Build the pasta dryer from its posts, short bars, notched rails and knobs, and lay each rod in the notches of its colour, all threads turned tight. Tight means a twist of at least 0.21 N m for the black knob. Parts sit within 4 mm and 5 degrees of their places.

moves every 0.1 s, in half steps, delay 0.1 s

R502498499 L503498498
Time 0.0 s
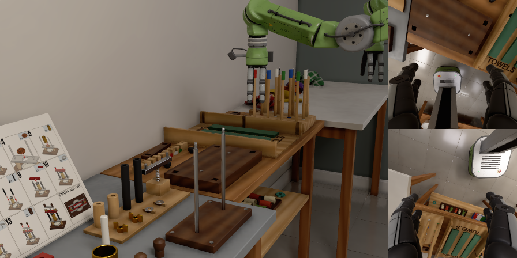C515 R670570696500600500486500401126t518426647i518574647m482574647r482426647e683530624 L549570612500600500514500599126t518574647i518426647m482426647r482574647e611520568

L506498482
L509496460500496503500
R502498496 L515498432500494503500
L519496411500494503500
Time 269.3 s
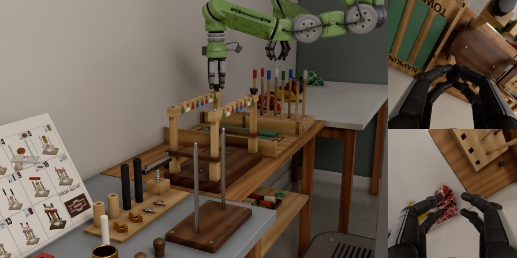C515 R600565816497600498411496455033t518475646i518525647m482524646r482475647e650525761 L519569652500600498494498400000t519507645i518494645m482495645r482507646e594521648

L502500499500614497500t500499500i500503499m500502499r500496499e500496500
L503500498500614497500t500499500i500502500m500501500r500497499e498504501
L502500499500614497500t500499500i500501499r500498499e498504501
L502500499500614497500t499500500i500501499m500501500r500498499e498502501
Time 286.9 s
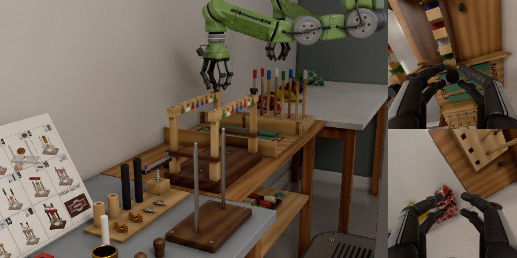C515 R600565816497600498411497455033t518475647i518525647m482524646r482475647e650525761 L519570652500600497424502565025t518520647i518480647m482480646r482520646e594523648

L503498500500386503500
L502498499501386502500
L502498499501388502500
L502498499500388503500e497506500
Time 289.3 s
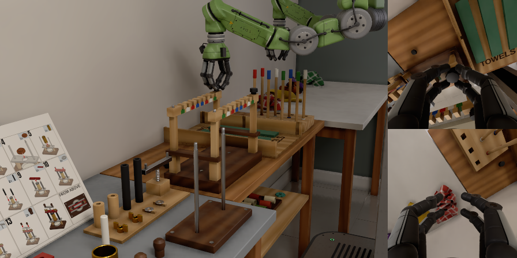C515 R600565816497600498411496455033t518475646i518525647m482524646r482475647e650525761 L519569652501600498583501555007t518512647i518489647m482489646r482512646e592531648

L503500500500572500500t500495500i500505500
L503500500500604497500t500501500i500499500m500499500r500495500
L503500498500614497500t500497499i500504498m500503499r500496498
L502498499500614497500t500487493i500519490m500518491r500482490
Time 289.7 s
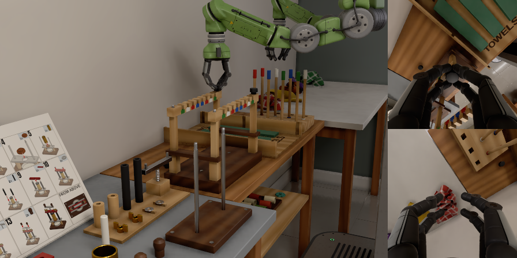C515 R600565816497600498411496455033t518475646i518525647m482524646r482475647e650525761 L519569652500600498600500503002t519509647i518490647m482492646r482508647e593529648

L502498499500614497500t500477487i500532480m500531481r500470480
L502498499500616497500t500475484i500536475m500535475r500465475
L502498499500614497500r500466476
L503498500500614497500m500533476
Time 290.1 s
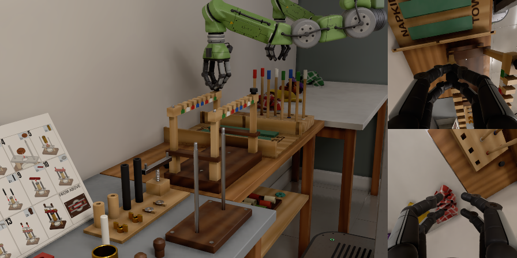C515 R600565816497600498411497455033t518475647i518525647m482524646r482475647e650525761 L519570652501600498569498428000t519504645i518494645m482496645r482505645e594525648

L503496500500614497500
L502496499500614497500
L502498499502614499500e500492500
L503498498502614499500e500500500
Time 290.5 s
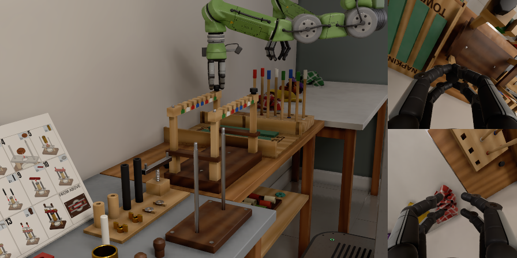C515 R600565816497600498411497455033t518475646i518525647m482524646r482475647e650525761 L519570652501600498493498400000t519504645i518494645m482496645r482505645e594521648

L504498499500614497500m500533477e498502501
L502498499500614497500e496500501
L502498499500616497500e496500501
L502498499499616498500e498500501
